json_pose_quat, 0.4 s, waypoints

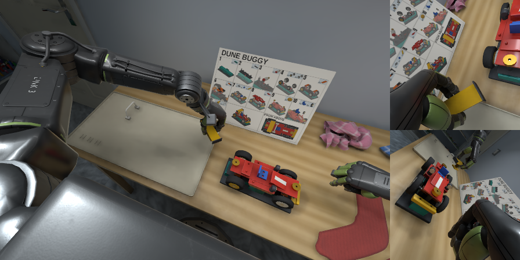R 405 -308 107, 23 21 -95, 19 95 26, 0, tips 21 44 80, 17 48 125, 6 43 75, -10 40 66, -22 39 60. L 436 109 124, -14 10 -99, -73 66 17, 22, tips 15 -27 124, 24 -65 125, 6 -62 125, -10 -41 58, -22 -41 52. Base. Head 22 55. Camera 89 26 626, 53 22 -82, 38 -93 0
{"right": {"position": [0.405, -0.308, 0.107], "rotation": [0.104, 0.108, 0.982, 0.119], "gripper": 0.000, "thumb": [0.021, 0.044, 0.080], "index": [0.017, 0.048, 0.125], "middle": [0.006, 0.043, 0.075], "ring": [-0.010, 0.040, 0.066], "little": [-0.022, 0.039, 0.060]}, "left": {"position": [0.436, 0.109, 0.124], "rotation": [0.044, 0.404, -0.911, -0.074], "gripper": 0.022, "thumb": [0.015, -0.027, 0.124], "index": [0.024, -0.065, 0.125], "middle": [0.006, -0.062, 0.125], "ring": [-0.010, -0.041, 0.058], "little": [-0.022, -0.041, 0.052]}, "base": [0.000, 0.000, 0.000], "head": [0.388, 0.955]}

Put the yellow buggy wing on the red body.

{"right": {"rotation": [0.104, 0.108, 0.982, 0.118], "middle": [0.006, 0.044, 0.075]}, "left": {"position": [0.399, 0.030, 0.146], "rotation": [0.034, 0.191, -0.979, -0.064], "gripper": 0.007, "thumb": [0.016, -0.034, 0.122], "index": [0.023, -0.060, 0.124], "middle": [0.006, -0.060, 0.124], "ring": [-0.011, -0.042, 0.058]}}
